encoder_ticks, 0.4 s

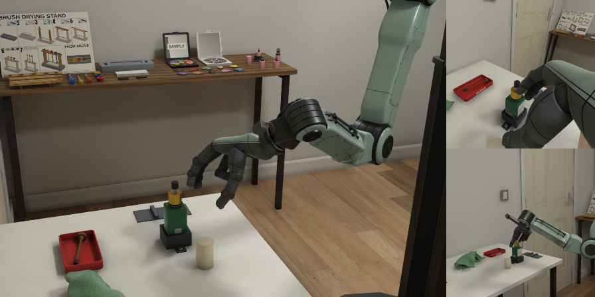R joints -44 17 103 -48 -95 97, 607 269 155, 49 19 -85, 50 -86 10, 76, tips 20 9 148, 31 104 150, 8 104 150, -13 48 80. Torso joints 636. Camera 720 1358 685, -12 -92 -37, -99 12 2
1553,2236,3224,1499,966,3148,76,20,9,148,31,104,150,8,104,150,-13,48,80,636

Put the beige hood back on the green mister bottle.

1520,2089,3217,1468,1223,3415,76,20,9,148,31,103,150,8,103,149,-13,48,80,636
